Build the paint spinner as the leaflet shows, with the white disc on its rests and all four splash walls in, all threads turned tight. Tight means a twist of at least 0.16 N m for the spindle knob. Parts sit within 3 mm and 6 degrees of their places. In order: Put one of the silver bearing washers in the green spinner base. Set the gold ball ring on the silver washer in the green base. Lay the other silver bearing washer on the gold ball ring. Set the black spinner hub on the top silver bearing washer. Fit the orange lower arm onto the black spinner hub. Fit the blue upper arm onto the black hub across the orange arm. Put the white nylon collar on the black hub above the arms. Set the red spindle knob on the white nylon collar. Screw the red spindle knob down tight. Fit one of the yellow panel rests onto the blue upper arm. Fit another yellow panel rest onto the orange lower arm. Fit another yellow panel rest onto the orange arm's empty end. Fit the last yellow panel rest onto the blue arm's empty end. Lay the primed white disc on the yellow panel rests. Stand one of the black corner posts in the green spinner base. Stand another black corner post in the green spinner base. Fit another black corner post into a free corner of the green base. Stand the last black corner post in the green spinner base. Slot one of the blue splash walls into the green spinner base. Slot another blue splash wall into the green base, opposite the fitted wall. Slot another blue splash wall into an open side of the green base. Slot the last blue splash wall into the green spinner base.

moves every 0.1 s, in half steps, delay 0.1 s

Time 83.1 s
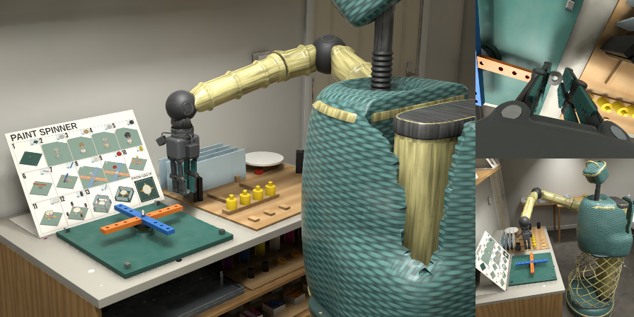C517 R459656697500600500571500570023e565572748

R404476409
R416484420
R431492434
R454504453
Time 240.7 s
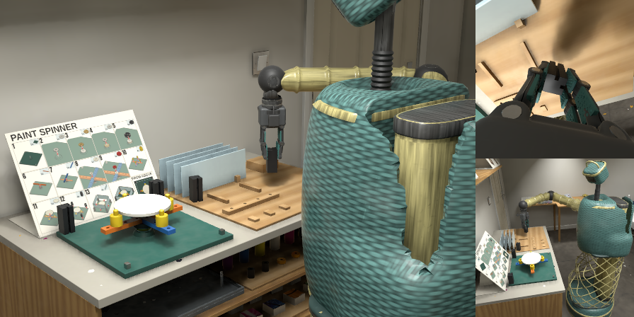C517 R524650759500600500599500510031e645596760

R417480379498486500500e401484512
R419482379500486500500e392482507
R417482379500486500500e383482502
R414482378498486500500e379484497
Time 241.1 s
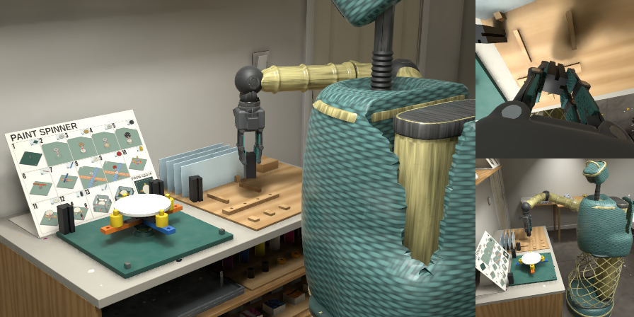C517 R507646733500600501598499521031e623592763

R415482379498486500500
R417482381498486502500
R417480379498486502500e374480475
R417480379498486502500e371484467
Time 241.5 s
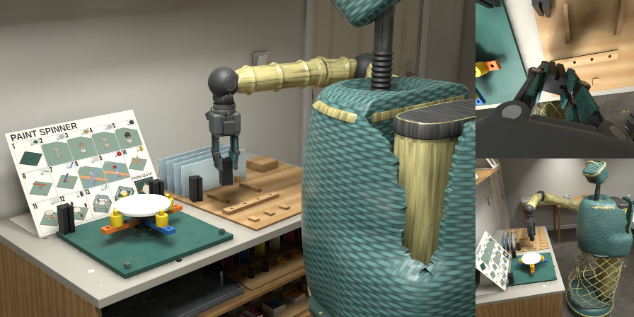C517 R489643707501600500595499531031e596587761

R416482377500484500500e368484460
R417482379500484500500e371484451
R417482379498486502500e374484443
R417482381498486502500e379484436
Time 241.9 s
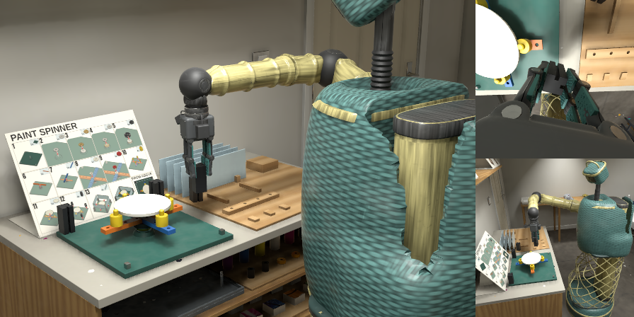C517 R471639680501600500591499542031e567583752

R417482379500486502500e380484428
R417482379500486502500e386488421
R417480379498486502500
R417486381498486502500
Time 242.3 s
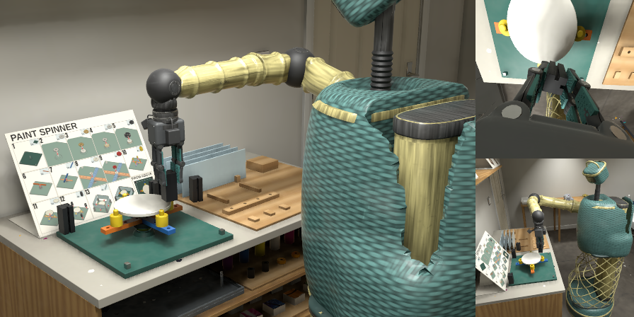C517 R453635655501600501586499551031e541580736

R419498381500486502500
R424526388500486502500
R432552404498486502500
R452572433498488502500
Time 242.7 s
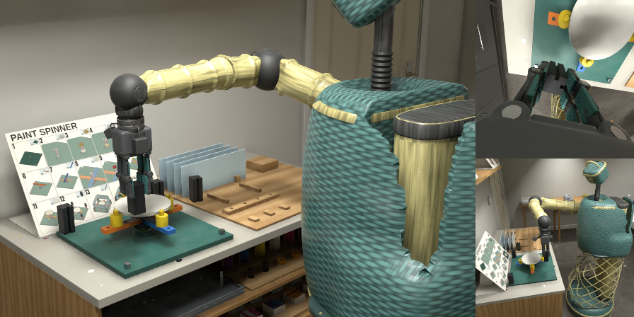C517 R436635629501600501580499560031e520579716

R473578463498492502500e469550474
R488564485498494502500
R496544499500496502500
R500522502
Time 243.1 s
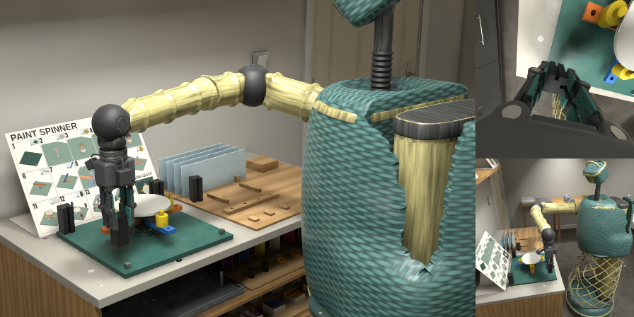C517 R429650619501600500575500566031e511588707

hold
R500500502
hold
hold
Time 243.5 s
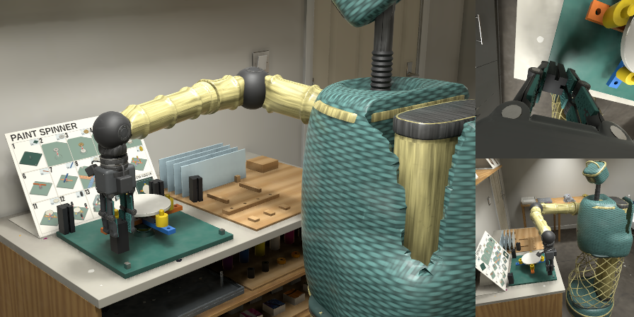C517 R429653619500600500575500566031e511589707

hold
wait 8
R500500502
hold
hold
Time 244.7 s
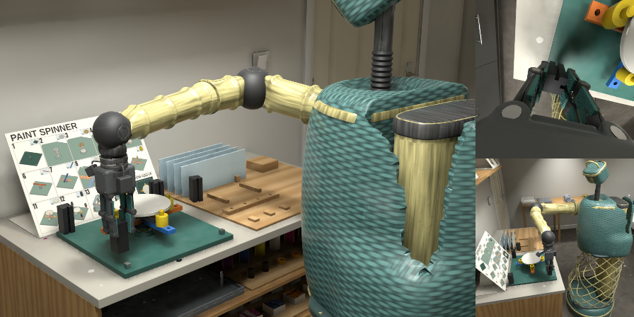C517 R429654619500600500575500566031e511589708

hold
R514504486
R527510475500498502500
R527516475
R518518484500500502500
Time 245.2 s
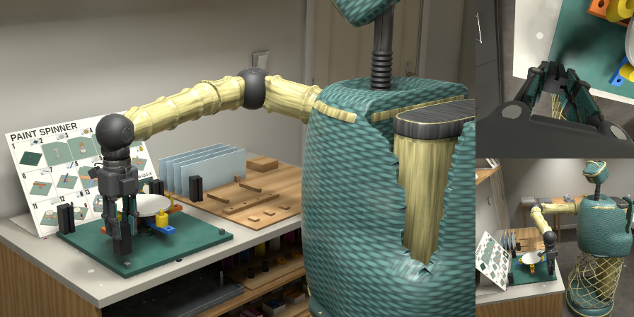C517 R432655617500600500575500567031e511590708

R509520493
R502516498
R500512498
R500510498
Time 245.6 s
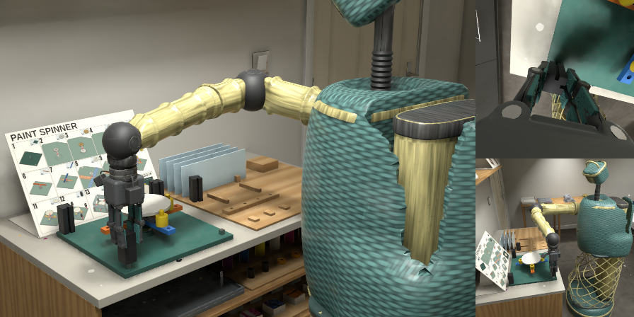C517 R434659615499600500575501567031e511591708

R500506500
hold
hold
hold
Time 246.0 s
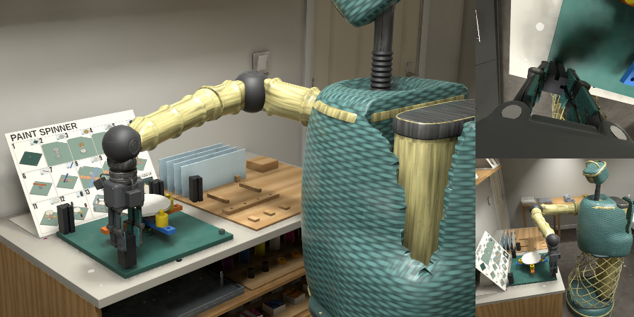C517 R434660615498600500575501567031e511592708

R502508500
R502514500
R502512500
hold
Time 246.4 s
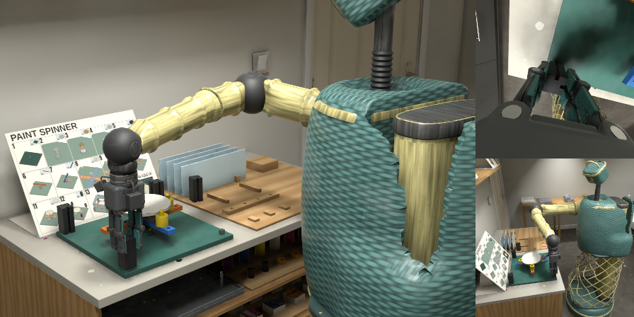C517 R434662614498600500575501567031e511593708

hold
hold
R500500502502500498516
hold
R500500500500500500500
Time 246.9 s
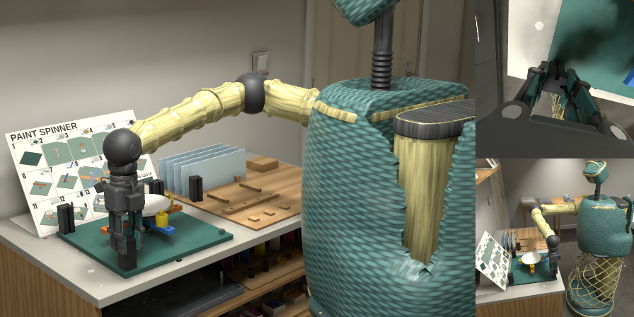C517 R434662615499600501575501567036e510593708

hold
hold
hold
R500486500
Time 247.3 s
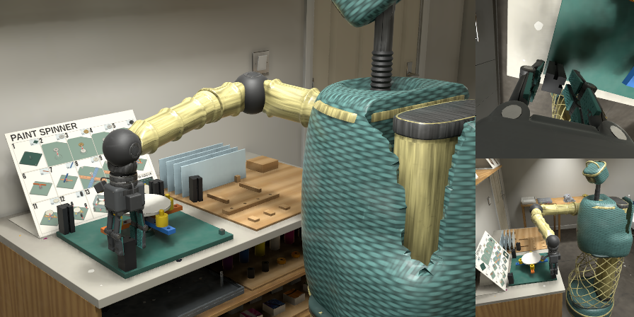C517 R434662615499600500575501567048e510593708

R500472500
R500460500
R502454502
R504450516
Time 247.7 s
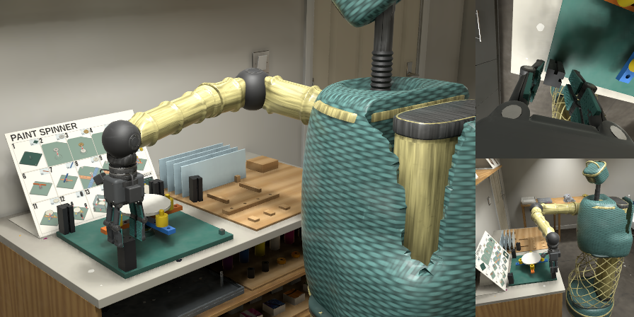C517 R434656615499600500575501567048e511590708

R510450535500502500500
R518456568500504500500
R528468595500506498500e557492568
R532484615500508498500e568502578
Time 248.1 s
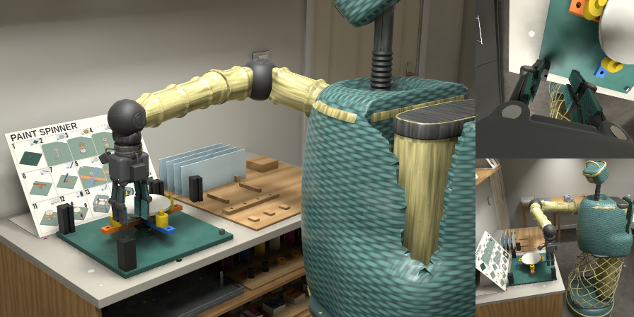C517 R437646625498600501576501565048e516584713

R533496621500508500500e574502578
R533502623500506500500e578504575
R535502623500506498500e579510571
R535504623500508498500
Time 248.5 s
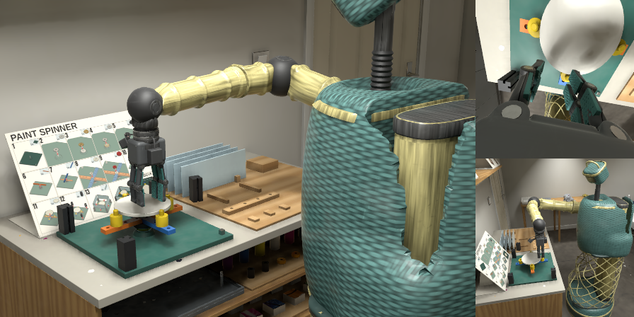C517 R444645651499600500579501561048e532585730

R535506623502508498500
R535504623502508498500
R535504623500508498500
R535504621500506500500
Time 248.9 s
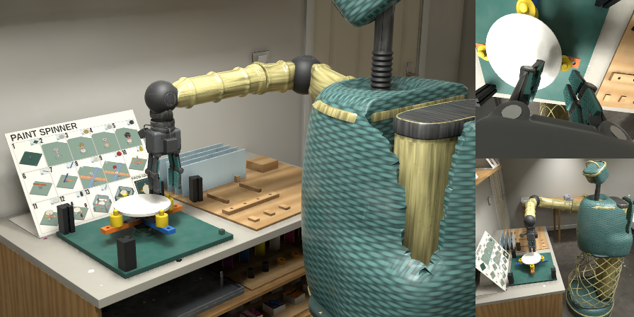C517 R452646678499600500583500556048e550587744

R533504621502506500500e578514541
R533504619502508500500
R533506619500508498500
R533508621500506498500
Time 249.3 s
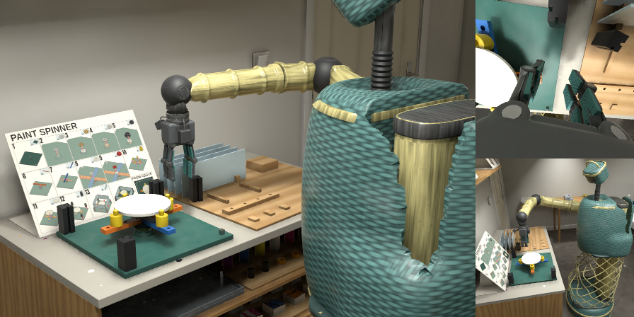C517 R459647704499600500586501552048e568589753

R532510617502506500500
R529514601502506500500
R522518580500506500500e540516513
R515520553e525518509
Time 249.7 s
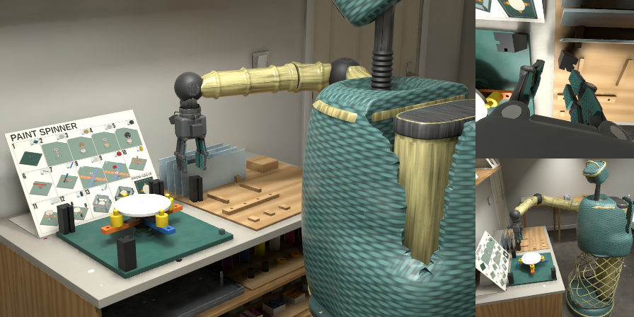C517 R466650728500600499588500548048e582591758

R508520529502502500500e511516505
R503514512e502508502
R500506504
R500498500
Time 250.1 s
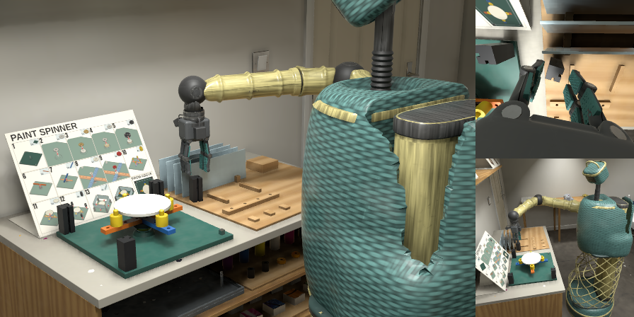C517 R468653734500600500589500547048e586594759

R500498498
hold
hold
hold
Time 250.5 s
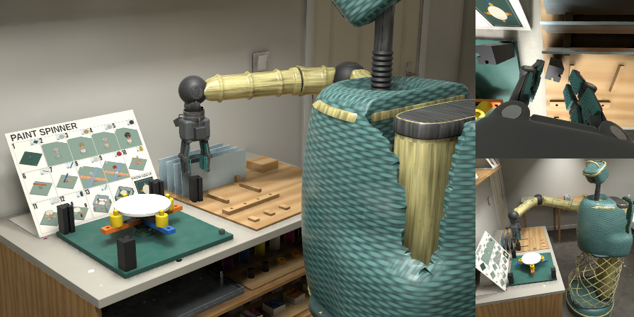C517 R468653734500600500589500547048e586594759

R498512498500502500500
R496526499
R498532498
R500530500
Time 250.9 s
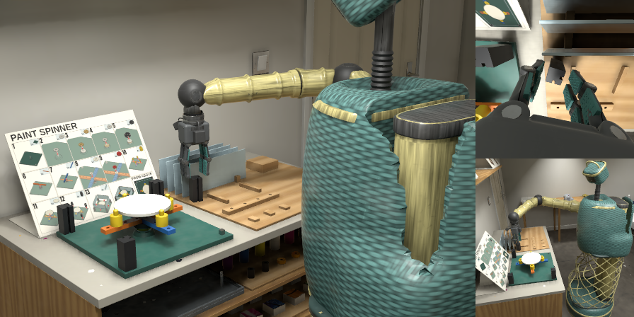C517 R467657734500600500589500546048e585595759

R500530500
R500530498
R500524498
R500516500
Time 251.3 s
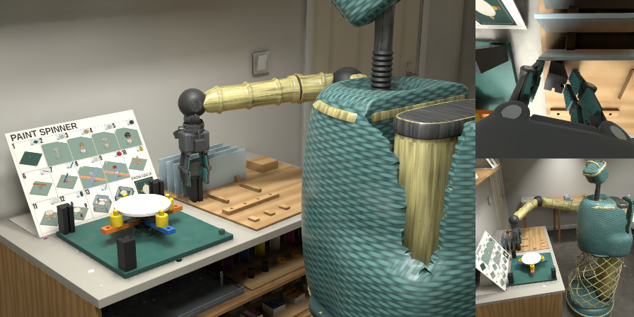C517 R467663734500600500589500546048e585598760

hold
R500502500
R500500498500500500474
hold
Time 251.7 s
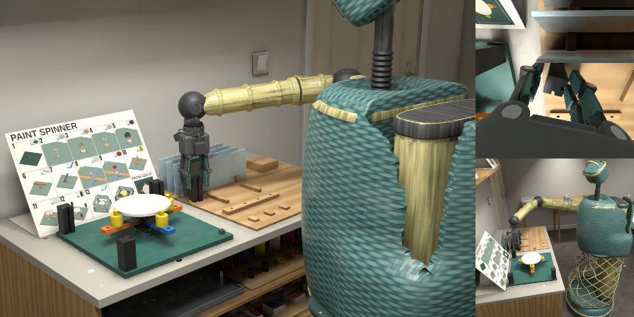C517 R467665734500600500589500546048e585599760

hold
hold
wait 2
R500488500
R502476498500502500500
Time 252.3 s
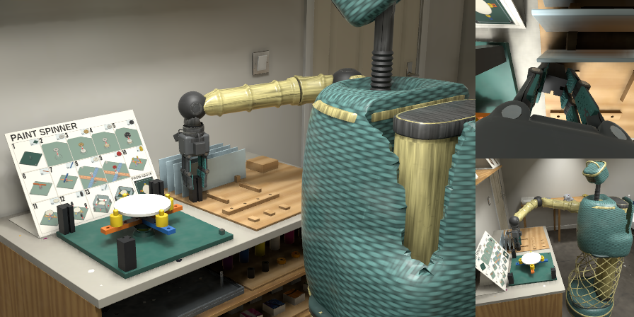C517 R467665734500600500589500546031e585599760

R505470489500506500500
R507470477500514500500
R511476462500532500500e502492500
R514480454500550498500
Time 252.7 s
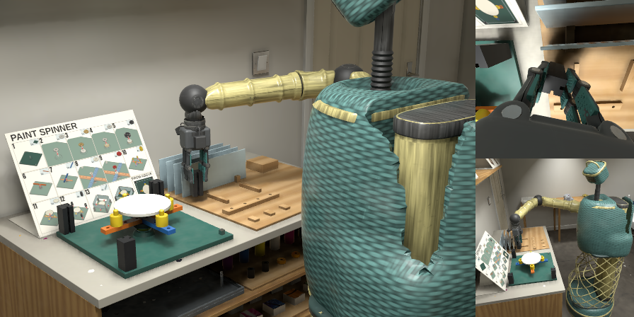C517 R468659730500600500592500538031e585596760

R519484445500562498500
R521484439500568500500
R520486437500570500500
R520490437498570498500e498490498
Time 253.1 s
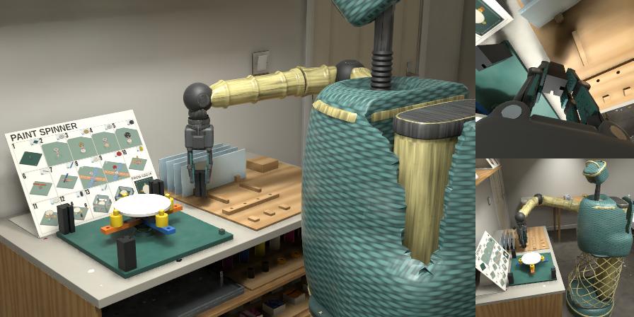C517 R473655718500600501600500492031e586593759

R521492439498570498500e498490498
R523492439500570498500e496484497
R522490437500570500500e496482497
R522492435500570500500e491482495
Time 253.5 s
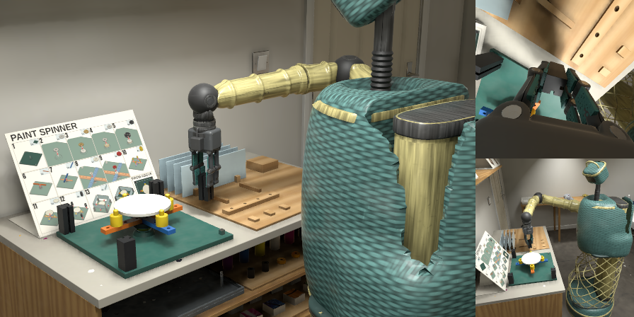C517 R477654705500600500582500443031e585589759

R522492437500570498500e487480494
R521492439498570498500
R520492437498570500500
R522494437500568500500
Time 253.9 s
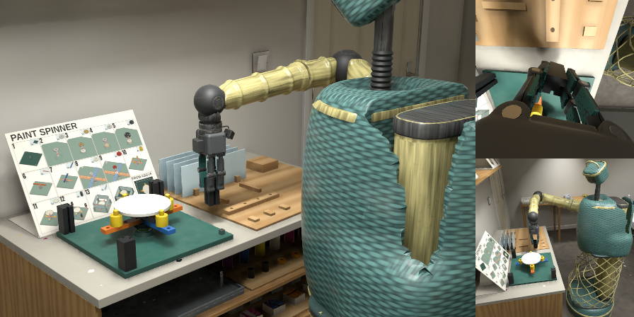C517 R482652691500600500543500410031e583585757

R522494437500570498500e481480490
R520492437500570498500
R521494439500570500500
R522496437500570500500
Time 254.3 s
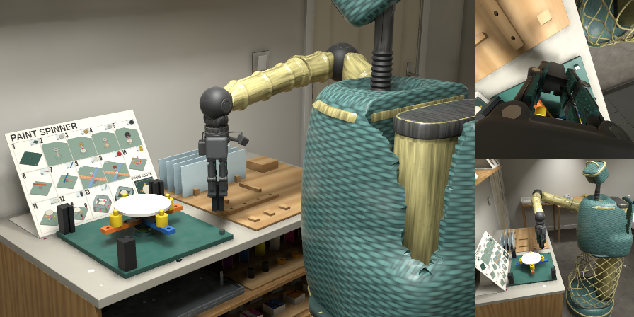C517 R487651678500600501492501400031e579580755

R522498437498570500500e476478485
R521500439498568498500e474482485
R520506447498560498500e474484485
R515510458500550500500e476486487
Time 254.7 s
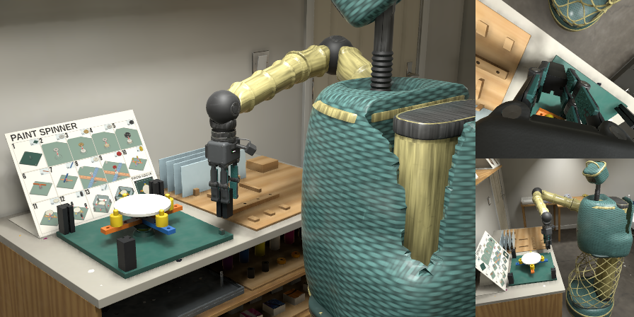C517 R491651665500600500444500417031e574574752

R510512471500536500500
R504512485500524500500
R501506494500512500500
R502502498
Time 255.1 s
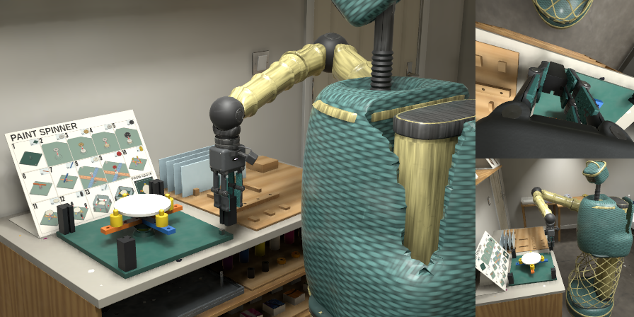C517 R493654660500600500426500433031e570572750

hold
hold
hold
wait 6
R487504512500502500500
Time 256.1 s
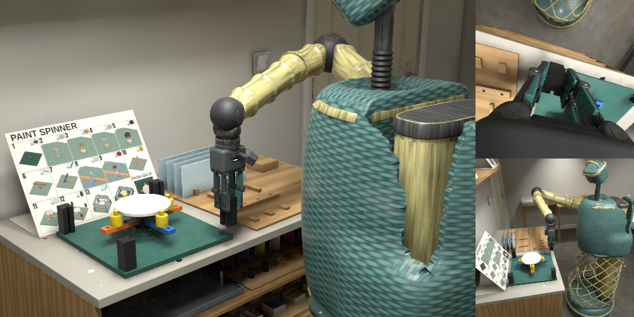C517 R493654659500600500426500433031e569571750

R475512523502502500500
R475518523
R484522514
R493520507
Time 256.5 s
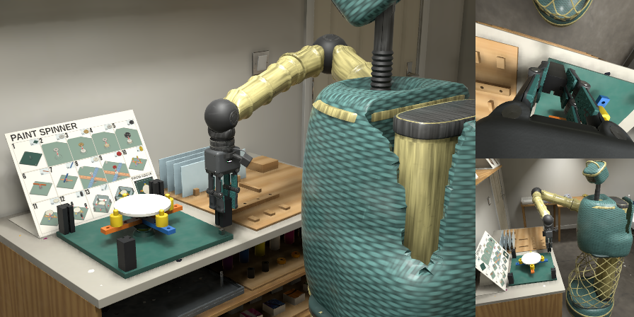C517 R489656663500600501425501434031e569573750

R498516502
R500512500
R500510498
hold
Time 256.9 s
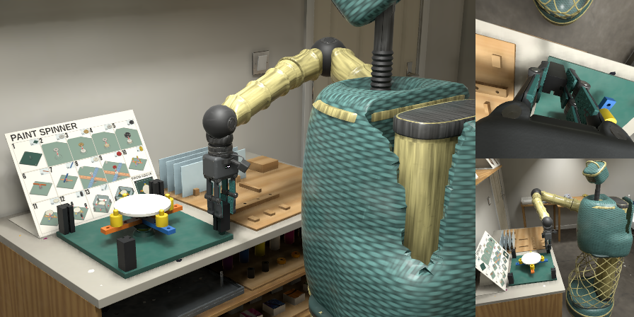C517 R489660664500600501425501434031e568575750

hold
hold
R500508500e498510500
R500514500e496516500
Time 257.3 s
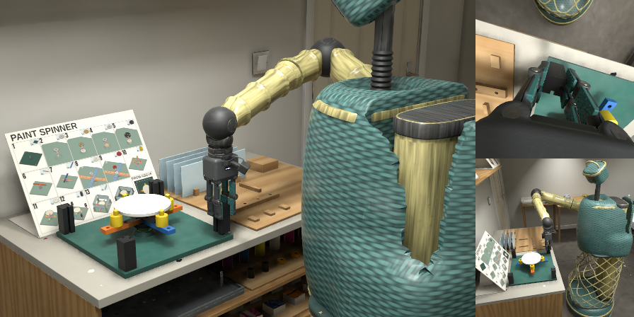C517 R489661664500600501425501434031e568575750

R500512500
hold
hold
hold
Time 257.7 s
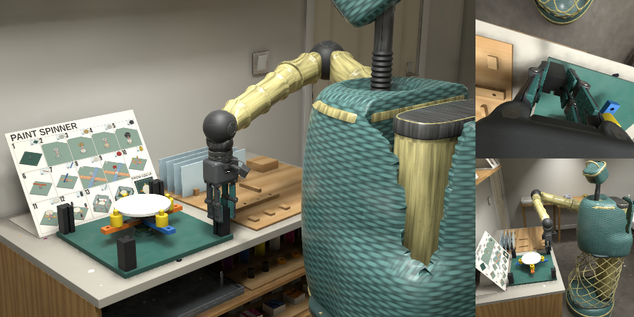C517 R489663664500600501425501434031e567577750

R498500500500500500516
hold
R500500498
hold
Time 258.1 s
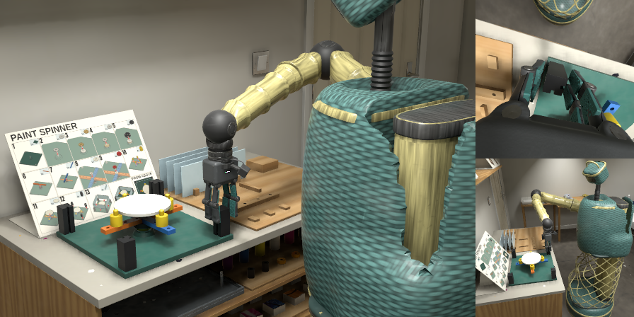C517 R488663664500600501425501434048e567577750

hold
hold
R500484500
R500468500
R500454500
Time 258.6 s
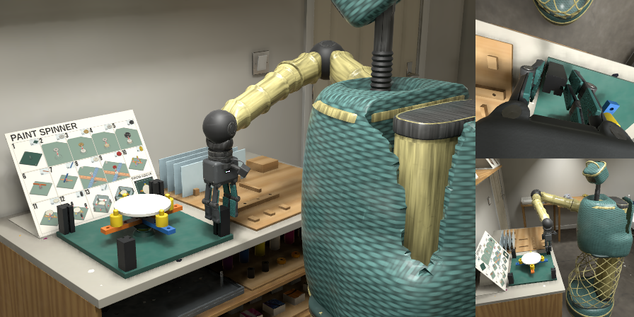C517 R489662664500600501425501434048e567576750

R500450504500500500476
R495454523500492500500
R492462547500480500500e534498512
R487472578500464498500e547516522
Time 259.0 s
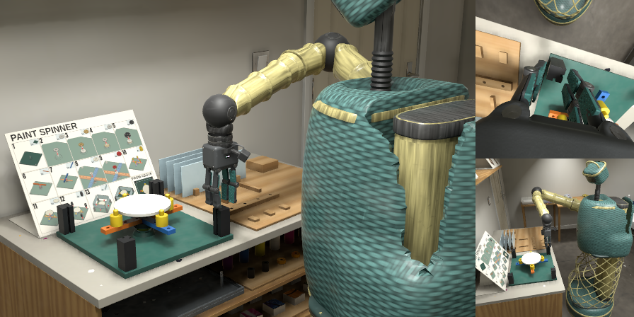C517 R488652666500600501427500432031e571571750

R484480601500450498500
R482484613500442500500
R480488615500440500500
R480492617500440500500e549528520
